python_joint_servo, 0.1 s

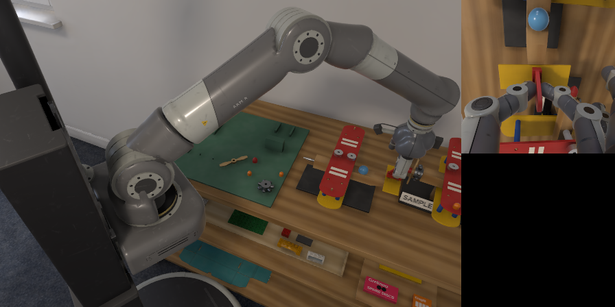R joints 11 53 -11 70 -1 64 -75, 743 -186 917, 10 6 -99, 85 51 12, 0, tips 0 -13 175, 30 95 176, 0 10 178, -30 95 176. Torso joints 773. Base. Camera -50 -518 1636, 40 63 -67, 84 -55 -2
arm.servo_j([0.195, 0.918, -0.184, 1.214, -0.016, 1.120, -1.300])
arm.gripper.move(0.000)
arm.move_thumb(0.000, -0.013, 0.175)
arm.move_index(0.030, 0.095, 0.176)
arm.move_middle(0.000, 0.010, 0.178)
arm.move_ring(-0.030, 0.095, 0.176)
torso.move(0.773)
base.move(0.000, 0.000, 0.000)

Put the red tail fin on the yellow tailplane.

arm.servo_j([0.193, 0.907, -0.183, 1.236, -0.004, 1.090, -1.288])
arm.move_thumb(0.000, -0.003, 0.170)
arm.move_index(0.030, 0.094, 0.176)
arm.move_middle(0.000, -0.006, 0.171)
